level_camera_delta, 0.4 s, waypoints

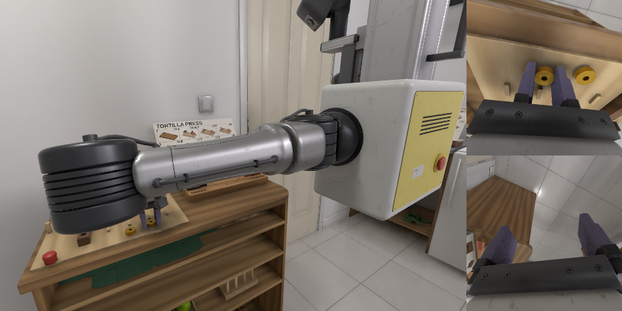R 510 98 1048, 0 100 0, 91 0 -41, 94. L -251 341 549, 0 100 0, -86 0 -51, 27. Base. Camera 367, -1 26 97, 100 2 0

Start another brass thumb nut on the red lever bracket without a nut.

R500500500 L508482499500500500473 B500500500
